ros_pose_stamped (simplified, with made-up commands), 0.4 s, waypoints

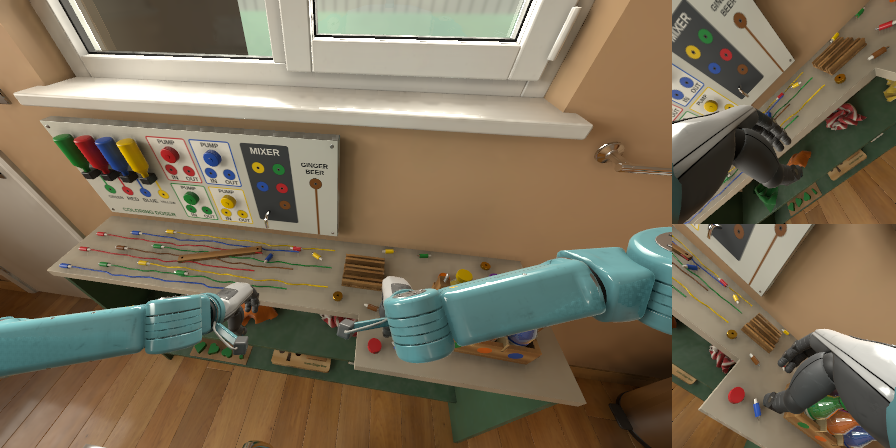R 380 -57 155, 0 -1 -100, 100 -6 0, 46, tips 15 16 125, 22 77 125, 4 77 126. L 360 242 101, -1 0 -100, -100 0 1, 35, tips 15 -22 124, 21 -72 126, 4 -72 126. Base. Camera 127 12 640, 72 10 -69, 14 -99 0
right_pose: {position: {x: 0.3805, y: -0.0567, z: 0.1555}, orientation: {x: 0.728, y: 0.686, z: -0.003, w: 0.003}}
right_gripper: {position: 0.0455}
right_thumb: {thumb_x: 0.0149, thumb_y: 0.0165, thumb_z: 0.1247}
right_index: {index_x: 0.0215, index_y: 0.0766, index_z: 0.1253}
right_middle: {middle_x: 0.0043, middle_y: 0.0774, middle_z: 0.1257}
left_pose: {position: {x: 0.3600, y: 0.2422, z: 0.1010}, orientation: {x: 0.709, y: -0.705, z: -0.002, w: 0.003}}
left_gripper: {position: 0.0352}
left_thumb: {thumb_x: 0.0150, thumb_y: -0.0221, thumb_z: 0.1244}
left_index: {index_x: 0.0214, index_y: -0.0724, index_z: 0.1256}
left_middle: {middle_x: 0.0041, middle_y: -0.0723, middle_z: 0.1256}
base: {forward: 0.0000, left: 0.0000, turn_left: 0.000}

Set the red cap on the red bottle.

right_pose: {position: {x: 0.3796, y: -0.0437, z: 0.0293}, orientation: {x: 0.728, y: 0.686, z: -0.001, w: 0.000}}
right_gripper: {position: 0.0458}
right_thumb: {thumb_x: 0.0150, thumb_y: 0.0162, thumb_z: 0.1247}
right_index: {index_x: 0.0215, index_y: 0.0767, index_z: 0.1253}
right_middle: {middle_x: 0.0043, middle_y: 0.0775, middle_z: 0.1257}
left_pose: {position: {x: 0.3601, y: 0.2422, z: 0.1011}, orientation: {x: 0.709, y: -0.705, z: -0.002, w: 0.003}}
left_gripper: {position: 0.0351}
left_thumb: {thumb_x: 0.0150, thumb_y: -0.0216, thumb_z: 0.1244}
left_index: {index_x: 0.0213, index_y: -0.0723, index_z: 0.1256}
left_middle: {middle_x: 0.0041, middle_y: -0.0729, middle_z: 0.1256}
base: {forward: 0.0001, left: 0.0003, turn_left: 0.000}
